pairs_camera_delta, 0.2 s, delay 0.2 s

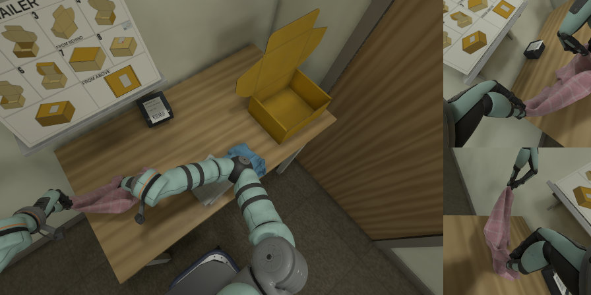R -267 140 729, -4 42 91, -89 -43 16, 0, tips 12 28 105, 16 40 105, 3 41 106. L -442 168 659, -3 42 91, 17 90 -41, 0, tips 12 -36 105, 19 -44 106, 3 -36 104. Base. Camera 897, 3 -42 -91

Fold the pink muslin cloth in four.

R: position x=+28 y=-22 z=-26 rotation rx=+0.5 ry=-2.1 rz=-5.2 thumb thumb_x=+2 thumb_y=+18 thumb_z=-6 index index_x=+1 index_y=-8 index_z=-4 middle middle_x=+1 middle_y=-7 middle_z=-4 | L: position x=+19 y=+12 z=-22 rotation rx=+0.0 ry=-3.2 rz=-5.9 thumb thumb_x=+2 thumb_y=-18 thumb_z=-6 index index_x=-2 index_y=+12 index_z=-5 middle middle_x=+1 middle_y=+3 middle_z=-2 | base forward=+0 left=+0 turn_left=+0.0
